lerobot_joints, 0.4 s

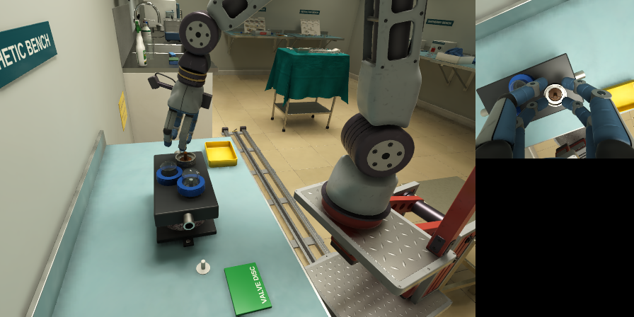R joints 29 7 122 -1 37 94, 707 -231 191, 21 -13 -97, -52 -85 0, 21, tips 19 -18 147, 18 19 146, -18 19 146, -18 -19 146. Torso joints 361. Base. Camera 851 347 490, -41 -76 -51, -89 45 6
{"j1.pos": 29.0, "j2.pos": 6.6, "j3.pos": 121.9, "j4.pos": -1.4, "j5.pos": 37.4, "j6.pos": 93.5, "grip.pos": 17, "thumb_x.pos": 18.7, "thumb_y.pos": -18.3, "thumb_z.pos": 146.5, "index_x.pos": 18.4, "index_y.pos": 18.6, "index_z.pos": 146.4, "middle_x.pos": -18.4, "middle_y.pos": 18.9, "middle_z.pos": 146.4, "ring_x.pos": -18.4, "ring_y.pos": -18.8, "ring_z.pos": 146.3, "t1.pos": 360.8, "forward.pos": 0.0, "left.pos": 0.0, "turn_left.pos": 0.0}

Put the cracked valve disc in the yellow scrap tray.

{"j1.pos": 29.1, "j2.pos": 8.6, "j3.pos": 124.0, "j4.pos": -1.5, "j5.pos": 33.3, "j6.pos": 93.6, "grip.pos": 11, "thumb_x.pos": 18.2, "thumb_y.pos": -15.9, "thumb_z.pos": 146.0, "index_x.pos": 18.4, "index_y.pos": 14.9, "index_z.pos": 145.8, "middle_x.pos": -18.4, "middle_y.pos": 15.8, "middle_z.pos": 146.2, "ring_x.pos": -18.4, "ring_y.pos": -15.6, "ring_z.pos": 146.1, "t1.pos": 360.8, "forward.pos": 0.0, "left.pos": 0.0, "turn_left.pos": 0.0}
